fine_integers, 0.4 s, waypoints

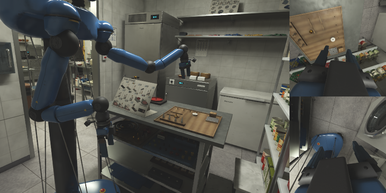R 269 -215 918, 15 0 -99, 8 -100 1, 94. L 680 541 1200, 22 13 -97, 67 70 25, 58. Base. Camera 527 -899 1383, -13 96 -26, 99 15 5
26876,-21541,91825,31259,1198,2356,9400,67973,54079,119961,11087,27484,3047,5788,0,0,0

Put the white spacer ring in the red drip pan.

26867,-21543,91826,31258,1198,2362,9400,67960,54087,119958,11088,27482,3045,5788,5941,-2332,357
